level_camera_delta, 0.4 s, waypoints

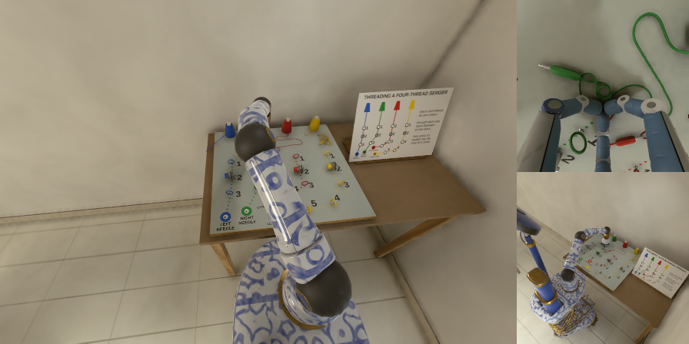R 11 651 636, 0 100 1, 93 0 37, 5, tips 0 -10 132, 9 6 132, -9 6 132. Base. Head -7 51. Camera 1430, 0 78 62, 100 0 0

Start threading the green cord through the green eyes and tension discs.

R500500500500500500495t500506500i494496500m506496500 B500500500
